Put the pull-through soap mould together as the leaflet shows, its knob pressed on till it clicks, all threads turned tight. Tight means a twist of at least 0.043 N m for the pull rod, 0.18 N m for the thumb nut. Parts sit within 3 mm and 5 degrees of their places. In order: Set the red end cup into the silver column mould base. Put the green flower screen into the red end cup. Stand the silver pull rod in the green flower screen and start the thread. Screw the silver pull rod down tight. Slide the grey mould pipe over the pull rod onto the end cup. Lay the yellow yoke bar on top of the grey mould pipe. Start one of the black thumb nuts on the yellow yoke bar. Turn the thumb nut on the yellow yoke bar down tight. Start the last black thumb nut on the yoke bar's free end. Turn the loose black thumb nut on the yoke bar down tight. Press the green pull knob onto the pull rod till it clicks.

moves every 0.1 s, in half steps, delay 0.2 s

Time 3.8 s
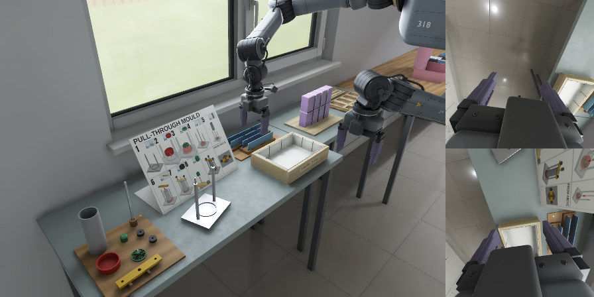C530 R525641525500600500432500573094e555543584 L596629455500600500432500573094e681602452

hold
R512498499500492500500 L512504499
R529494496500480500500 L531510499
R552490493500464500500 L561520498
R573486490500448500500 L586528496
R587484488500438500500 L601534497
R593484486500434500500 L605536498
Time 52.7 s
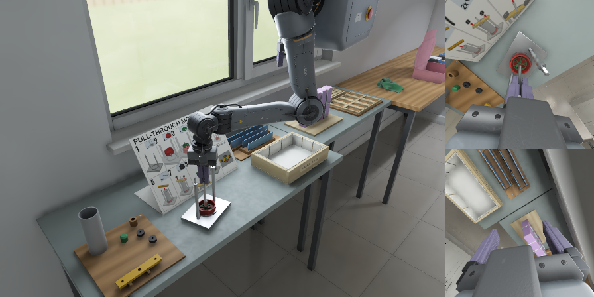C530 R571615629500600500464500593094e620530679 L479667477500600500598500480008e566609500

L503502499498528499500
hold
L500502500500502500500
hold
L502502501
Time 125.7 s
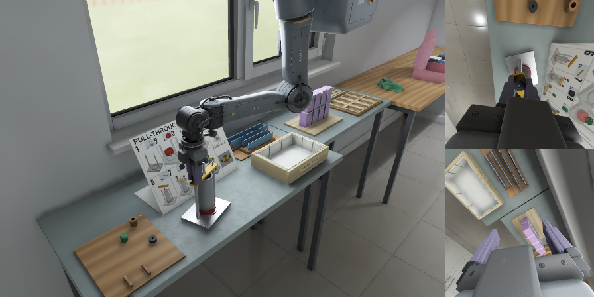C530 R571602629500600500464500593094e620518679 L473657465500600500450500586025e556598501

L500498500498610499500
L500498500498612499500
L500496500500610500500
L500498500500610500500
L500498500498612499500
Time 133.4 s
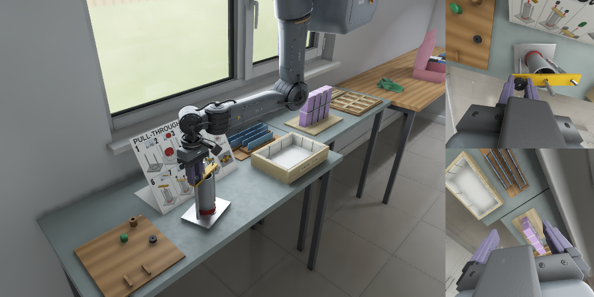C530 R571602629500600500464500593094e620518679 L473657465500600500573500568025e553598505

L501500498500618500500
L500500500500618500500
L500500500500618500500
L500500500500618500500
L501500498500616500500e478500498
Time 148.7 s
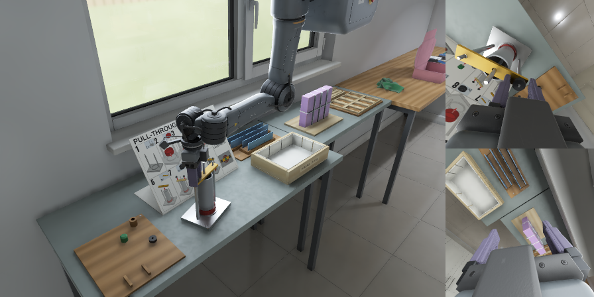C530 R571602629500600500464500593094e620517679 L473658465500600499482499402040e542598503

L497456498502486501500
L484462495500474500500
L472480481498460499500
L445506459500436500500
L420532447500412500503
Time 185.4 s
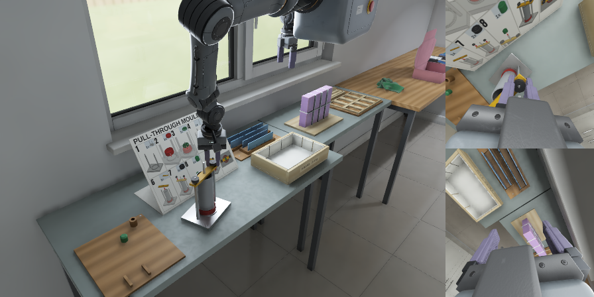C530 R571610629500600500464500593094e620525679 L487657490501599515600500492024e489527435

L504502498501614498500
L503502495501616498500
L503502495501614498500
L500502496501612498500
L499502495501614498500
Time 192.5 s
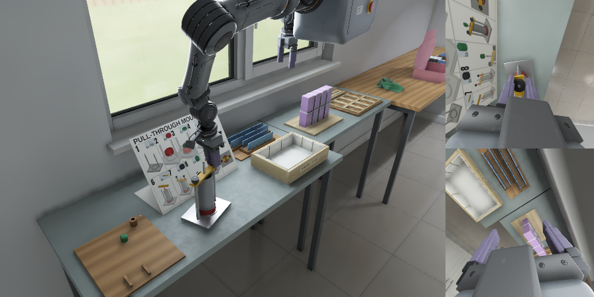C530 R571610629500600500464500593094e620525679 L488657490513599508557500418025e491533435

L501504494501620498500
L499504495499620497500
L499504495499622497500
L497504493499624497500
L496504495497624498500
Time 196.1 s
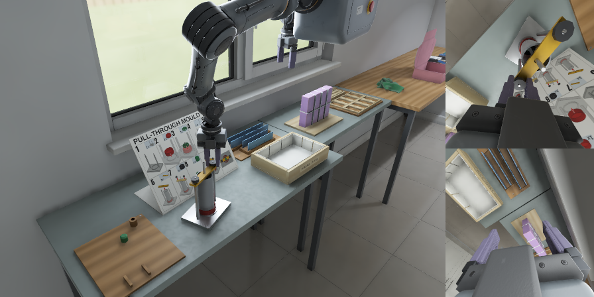C530 R571610629500600500464500593094e620525679 L487657489500600500402500519026e491535435

L500500500500520500513
hold
hold
hold
L500500500500502500500
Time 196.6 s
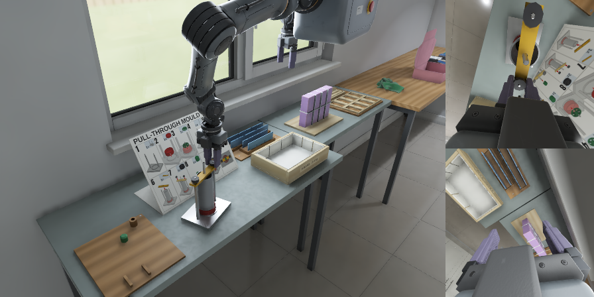C530 R571610629500600500464500593094e620525679 L487657489500600500415500552032e491534435

hold
hold
R500496500 L500494500
R500482500e500482500 L500482500e501484498
R500468500e500468500 L500468500e502472501
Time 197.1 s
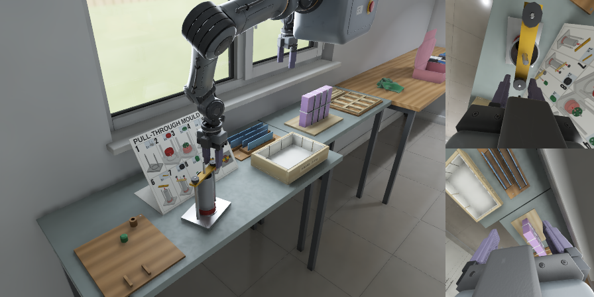C530 R571610629500600500464500593094e620525679 L487657489500600500415500553040e491534435

R500464500e500462500 L500466500e502466501
R500474500e498470499 L500474500e502474501
R500488500 L500488500
hold
hold
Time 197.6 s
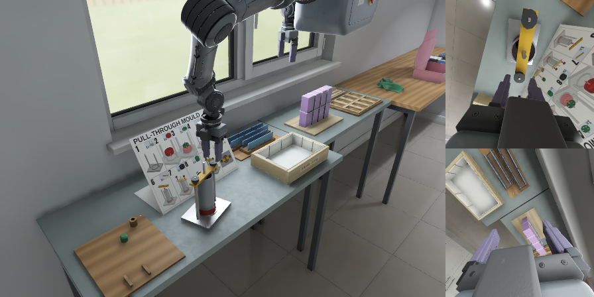C530 R571603629500600500464500593094e620518679 L487650489500600500415500553040e491527435

hold
hold
L496474495
L488450486
L468446464498498499500
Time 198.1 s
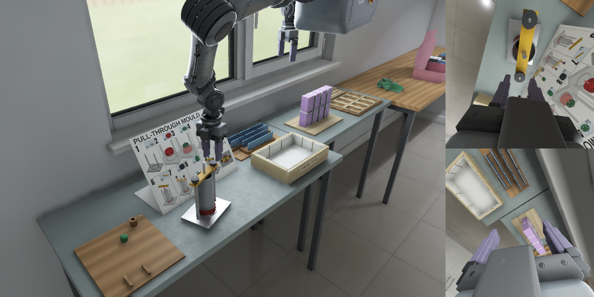C530 R571602629500600500464500593094e620518679 L487649489500600500415500553040e491527435

L453458443498492499500
L437480422500466500500
L426500410500436500500
L422514405500414500500
L421522407500400500503
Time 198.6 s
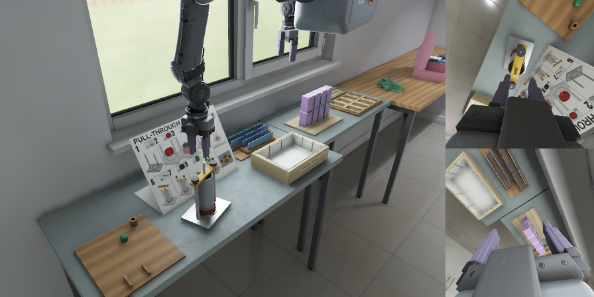C530 R571602629500600500464500593094e620518679 L475639474500600499407501536040e487506437

L419528411500396500500
L416530416499396502500
L409530423499396502500
L401528432499400502500
L400526453499428502500
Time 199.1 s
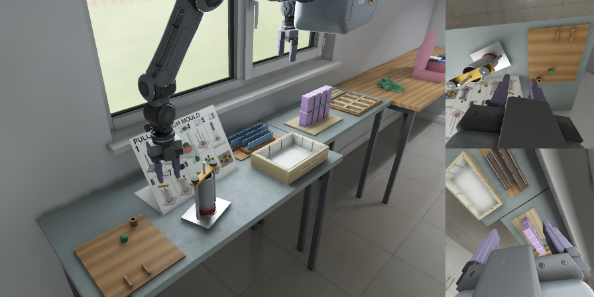C530 R571602629500600500464500593094e620518679 L452646450501600500416501446043e488510436

L406524473499460502500
L416520488497480501500
L431516498497492501500
L441514504
L449514504
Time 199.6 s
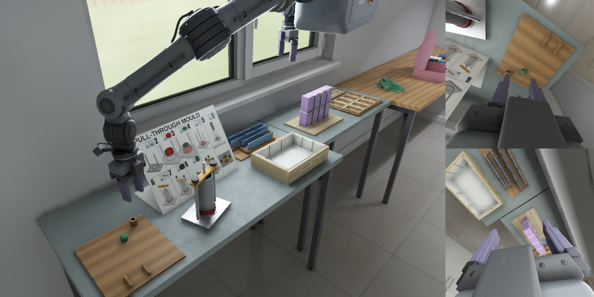C530 R571602629500600500464500593094e620518679 L427652441500600500452500412043e488537441

L464512506500500500500
L479508504
L484500500
L477498500498500503500
L476500502e483500536
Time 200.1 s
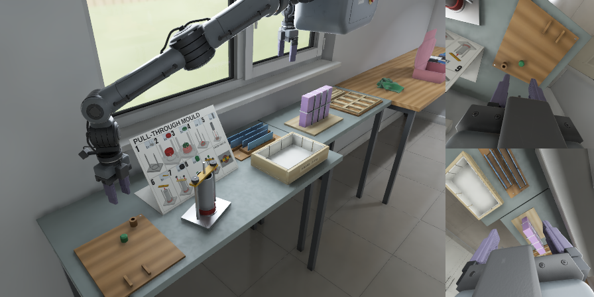C530 R571602629500600500464500593094e620518679 L417655442501600500452501412043e478549460

L486504501498502499500e489496519
L495502497e493498512
L500502496499500497500e497502510
Le500502504
Le499498497
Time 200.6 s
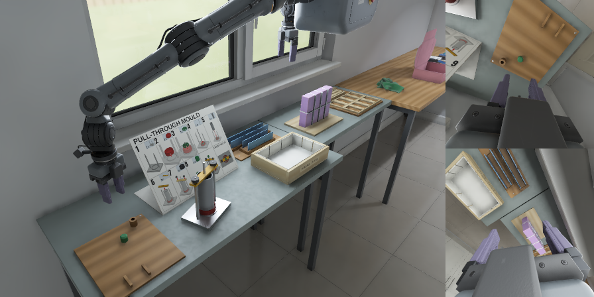C530 R571602629500600500464500593094e620518679 L413655443500600500452500412043e474549469

L500502500
hold
hold
hold
hold
Le500510516
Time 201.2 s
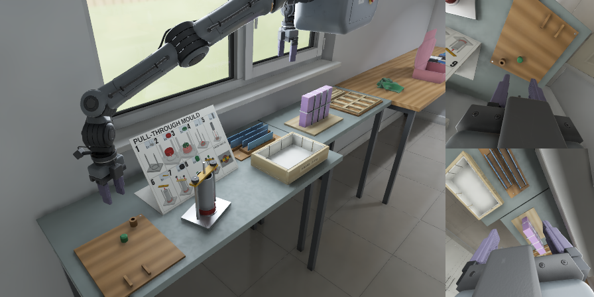C530 R571602629500600500464500593094e620518679 L413656443500600500452500412043e474549469

Le498522534
Le499526539
Le503528537
Le505526531
hold
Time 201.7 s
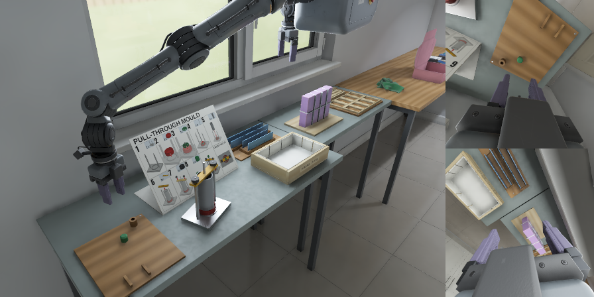C530 R571602629500600500464500593094e620518679 L413656442500600500452500412043e474554477

hold
hold
hold
hold
R500504500 L500504500e502506501
R500514500e500512500 L500512500e502516501
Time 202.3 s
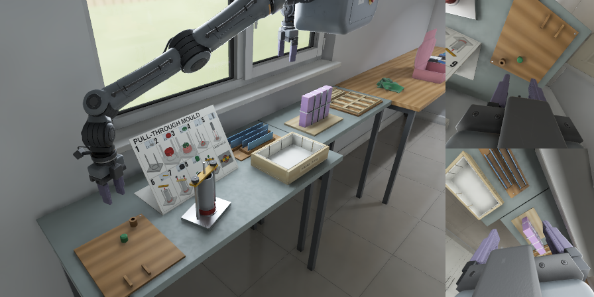C530 R571602629500600500464500593094e620518679 L413656443500600500452500412043e475556479

R500526500e500526500 L500526500e500528500
R500538500e500540500 L501540498e499538497
R500550500e500548500 L501550498e501542491
R500554500e500550500 L498554499e503540488
R501544498e500544500 L498546499e501540494
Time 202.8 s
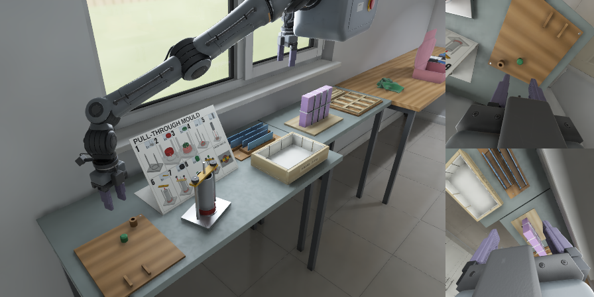C530 R571609629500600500464500593094e620523679 L413663442500600500452500412043e475561479

R500542500e500542500 L500542500e501542498
R500542500e500540500 L499540502e500540500
R500540500e500540500 L501540503e500540500
R500536500e500538500 L500538500e500540500
R500538500e500538500 L500540500e500540500
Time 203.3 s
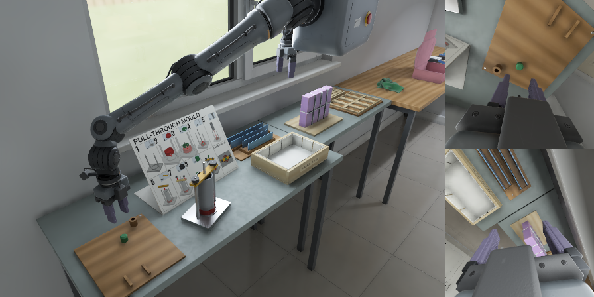C530 R571623629500600500464500593094e620538679 L413676443500600500452500412043e475575477

R500538500e500538500 L500538500e500540500
R500538500e500540500 L500538500e500540500
R500536500e500538500 L498536499e501542503
R500528500e500532500 L500528500e498544511
R500514500e502518501 L500514500e497528512
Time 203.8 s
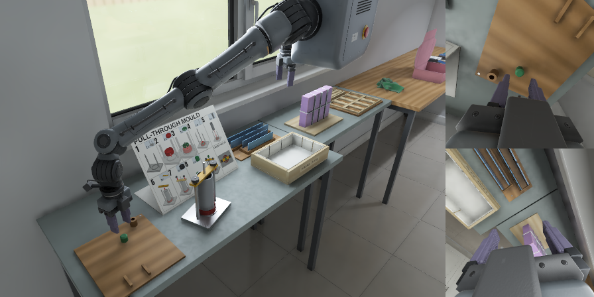C530 R571633629500600500464500593094e620546679 L413686442500600500452500412043e475583477

Le500510504
hold
hold
L502502501
hold
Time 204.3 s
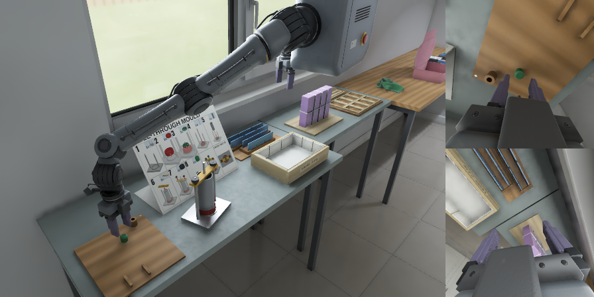C530 R571635629500600500464500593094e620551679 L413689442500600500452500412043e475589479

L500516500
L498536499
L501546498
L503546499502500501468
L501536503
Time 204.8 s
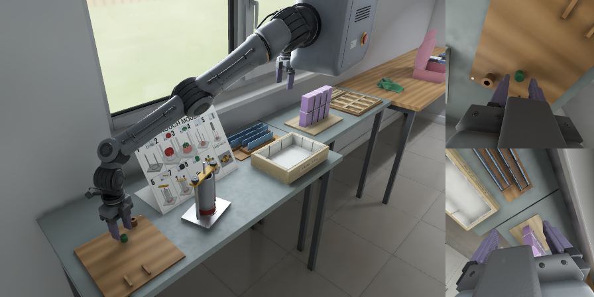C530 R571635629500600500464500593094e620551679 L413694442501600499452500412043e475588475

L499520502
L498508499
L500502500500500500500
hold
hold
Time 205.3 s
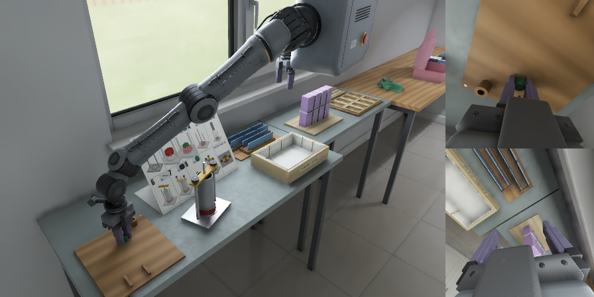C530 R571635629500600500464500593094e620551679 L413700442500600500452500412023e479593474

L499502502
hold
hold
hold
R500496500 L502498501
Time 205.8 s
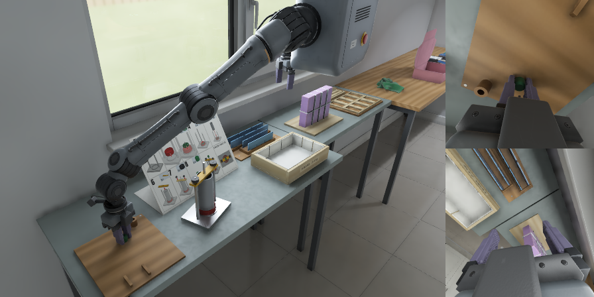C530 R571635629500600500464500593094e620551679 L413700442500600500452500412023e479593474

R500484500e500484500 L502486501e500484500
R500468500e500468500 L500468500e503468499
R499456502e502456501 L500454500e500456500
R500448500e502452501 L500448500e495448501
R500446500e500450500 L500446500e492446502
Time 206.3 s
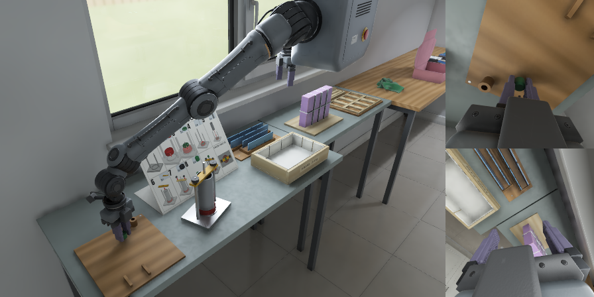C530 R571630629500600500464500593094e620547679 L413695442500600500452500412023e479589474

R500454500e500456500 L500452500e495454501
R500462500e500462500 L502460501e499460502
R502464501e500462500 L502464501e503462499
R500460500e500458500 L500460500e501458498
R500458500e500458500 L500458500e500458500
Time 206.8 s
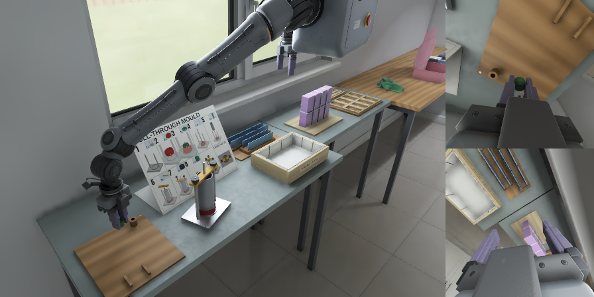C530 R571617629500600500464500593094e620535679 L413682442500600500452500412023e478576474

R500458500e500460500 L500458500e500460500
R500466500e500464500 L503464499e504464500
R500478500e498472499 L500478500e508476498
L500492500e507492497
hold
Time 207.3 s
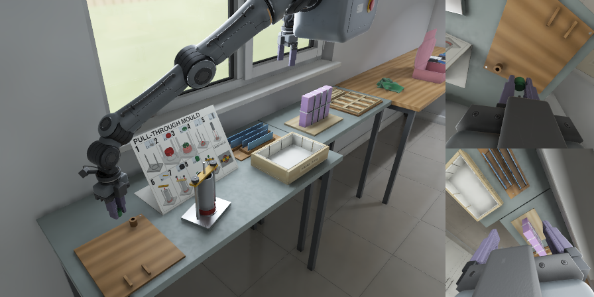C530 R571606629500600500464500593094e620522679 L413671442500600500452500412023e479564474

hold
hold
hold
L503478499e477448472
R500500500 L508454502e467402438
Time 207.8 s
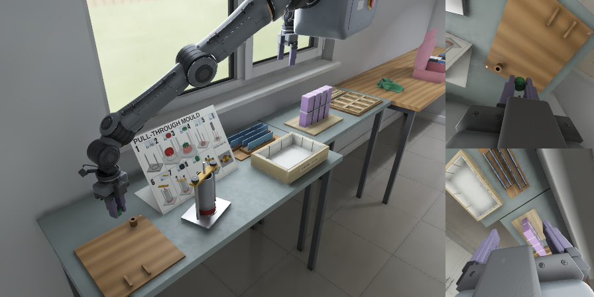C530 R571606629500600500464500593094e620522679 L413671442500600500452500412023e479564474

L514436508e486392412
L530434516e513406402
L536434522e529422410
L543428526e538428415
L556426532e545418422
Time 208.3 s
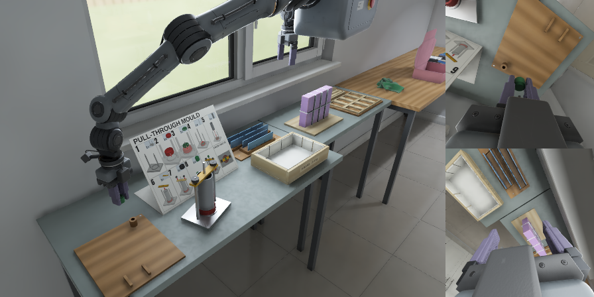C530 R571606629500600500464500593094e620522679 L418658445500600500452500412023e476543456

L571428537
L585436545
L597446552
L605460555
L611474556
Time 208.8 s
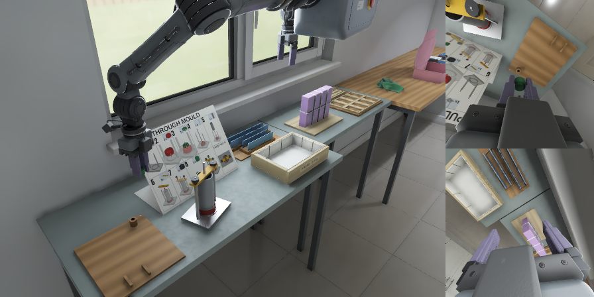C530 R571606629500600500464500593094e620522679 L436639454500600499452499412023e488522436

L612490559
L610500558
L603506554
L590510548
L569514537
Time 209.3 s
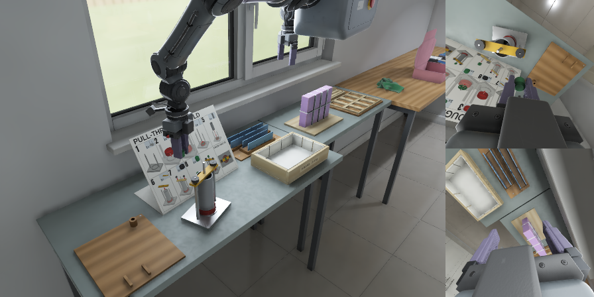C530 R571606629500600500464500593094e620522679 L466634470500600500452500412023e497511429

L547516526
L523512512
L508508502
L500504500
hold
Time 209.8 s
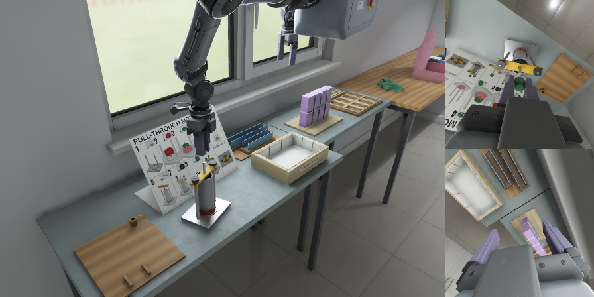C530 R571606629500600500464500593094e620522679 L480638477500600500452500412023e496512429

hold
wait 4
L501514498
L502528497
L503530499
L501524498
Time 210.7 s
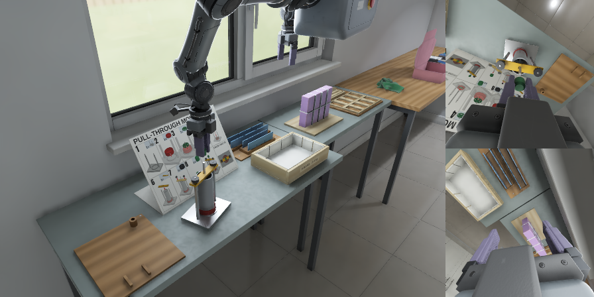C530 R571606629500600500464500593094e620522679 L480640477500600500452500412023e495514430

L501516498
L500510500
L499506502
hold
hold
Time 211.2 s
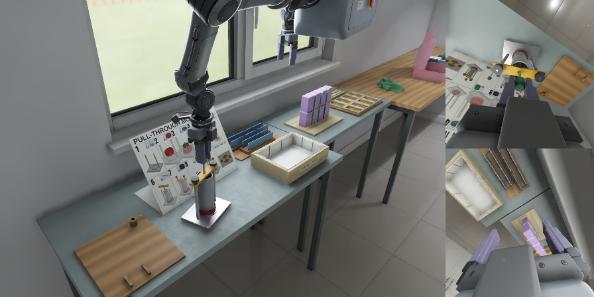C530 R571606629500600500464500593094e620522679 L480645476500600500452500412023e493517431

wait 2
L500502500
hold
L501504498
L500506500
L500508500
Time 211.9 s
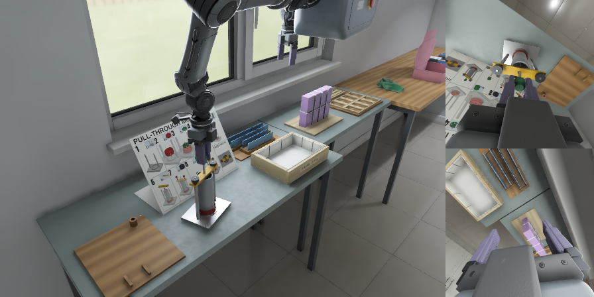C530 R571606629500600500464500593094e620522679 L480646477500600500452500412023e493517432

L500510500
L498510499
L500510500
hold
L501502498
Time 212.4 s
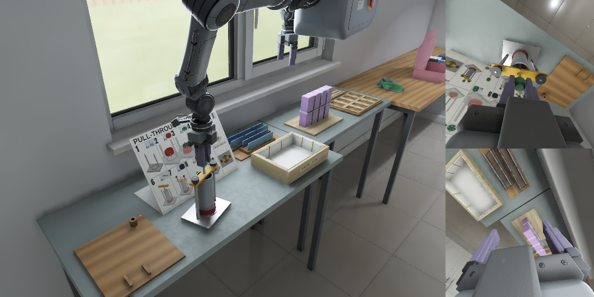C530 R571606629500600500464500593094e620522679 L480648477500600500452500412023e492518432

hold
hold
L502508501
L502512501
L503516502
L503520502
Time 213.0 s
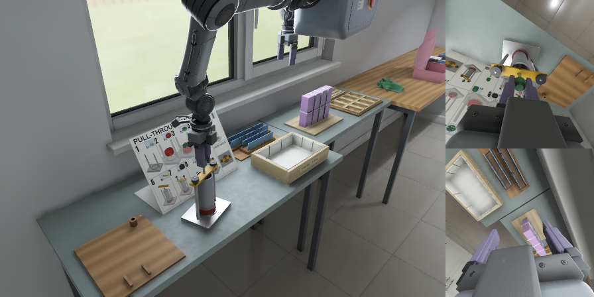C530 R571606629500600500464500593094e620522679 L480648477500600500452500412023e492519433

L506520501
L506520501
hold
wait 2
L503512499500500500514
L502506501
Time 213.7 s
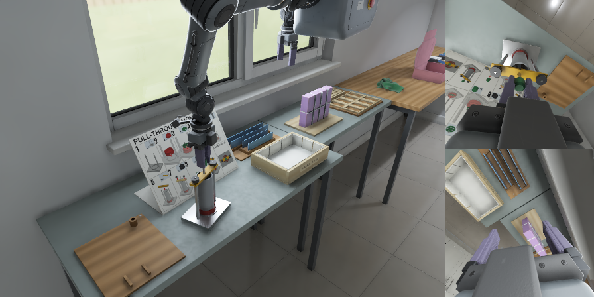C530 R571607629500600500464500593094e620522679 L480649477500600500452500412023e492519433

L502504501
L500504500
hold
hold
hold
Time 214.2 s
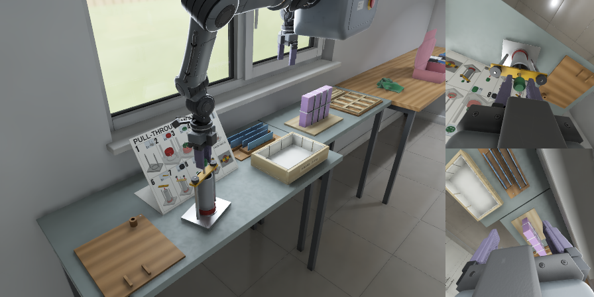C530 R571606629500600500464500593094e620522679 L480649477500600500452500412037e492519433

hold
L500472500500500500540
L504444498500500500540
L516432489500500500540e536454475
L535436481500500500529e548450471
L558448467
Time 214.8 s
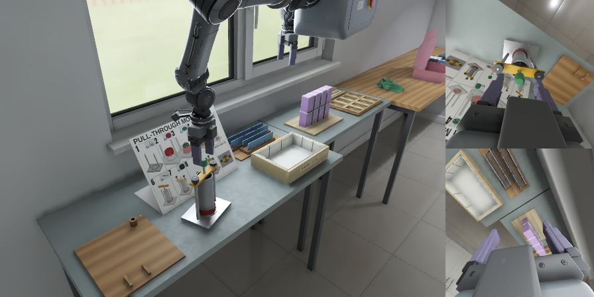C530 R571606629500600500464500593094e620522679 L481641476500600500452500412073e494515431

L570462458
L562476463
L546484474
L528490484
L518494490
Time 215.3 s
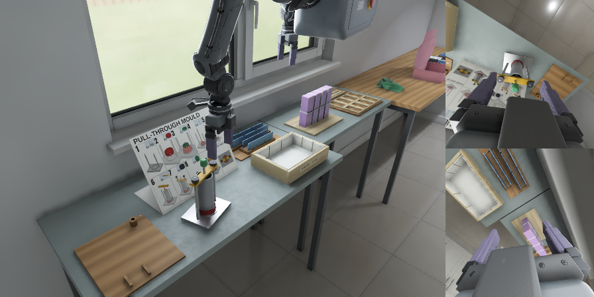C530 R571606629500600500464500593094e620522679 L496630467500600500452500412094e507500425

L508498495
hold
hold
hold
hold
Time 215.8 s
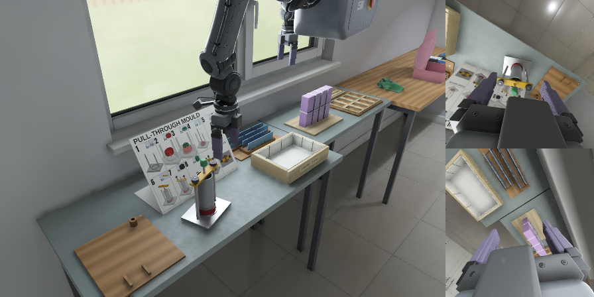C530 R571606629500600500464500593094e620522679 L499629465500600500452500412094e510497424

L500500500
hold
hold
hold
hold
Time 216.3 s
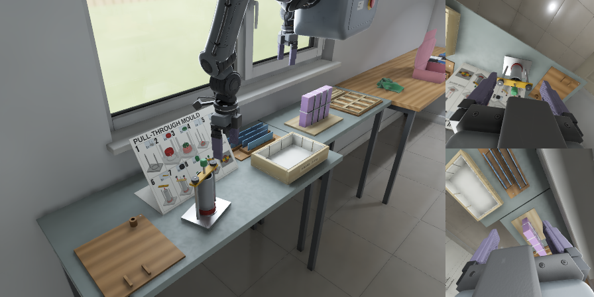C530 R571606629500600500464500593094e620522679 L499629465500600500452500412094e510497424

done
